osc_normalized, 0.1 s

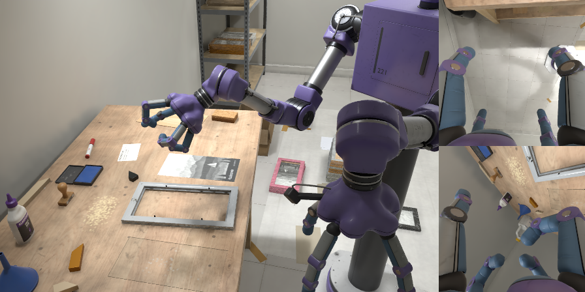R 854 -317 283, 81 -29 -52, 37 93 6, 134, tips 0 -119 176, 35 0 132, 0 34 132, -34 0 132. L 791 319 290, -2 6 -100, -8 -100 -6, 195, tips 0 110 179, 110 0 179, 0 -110 179, -110 0 179. Camera 1265 559 855, -51 -67 -54, -78 62 -4

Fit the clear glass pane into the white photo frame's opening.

[-0.010, 0.032, -0.098, -0.088, 0.136, 0.109, -0.37, 0.000, 0.000, 0.000, 0.000, 0.000, 0.000, 0.000, 0.000, 0.000, 0.000, 0.000, 0.000, 0.000, 0.000, 0.000, 0.000, 0.000, 0.000, -1.00, 0.000, 0.000, 0.000, 0.000, 0.000, 0.000, 0.000, 0.000, 0.000, 0.000, 0.000, 0.000]
